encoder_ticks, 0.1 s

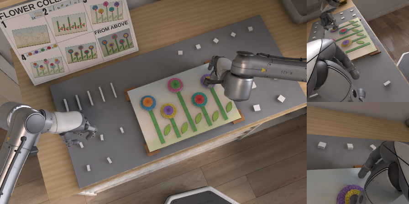R joints 77 54 -67 108 -128 81 -77, 640 -110 40, 12 26 -96, 90 -43 0, 20, tips 16 26 121, 17 77 124, 7 47 80, -11 43 71. L joints 69 93 -55 107 141 -80 -43, 483 363 150, -28 -5 -96, -18 98 0, 9, tips 17 -33 122, 18 -69 124, 7 -47 80, -11 -43 71. Torso joints 578. Base. Camera 250 194 1089, 31 -7 -95, -24 -97 0
2926,2661,1284,3278,590,2968,1174,20,16,26,121,17,77,124,7,47,80,-11,43,71,2830,3104,1417,3271,3651,1137,1563,9,17,-33,122,18,-69,124,7,-47,80,-11,-43,71,578,0,0,2048

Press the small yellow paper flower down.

2923,2659,1282,3277,585,2967,1176,21,16,24,123,17,77,124,7,47,80,-11,43,71,2831,3102,1417,3269,3651,1136,1564,9,17,-33,122,18,-68,123,6,-47,80,-11,-44,71,577,0,0,2048
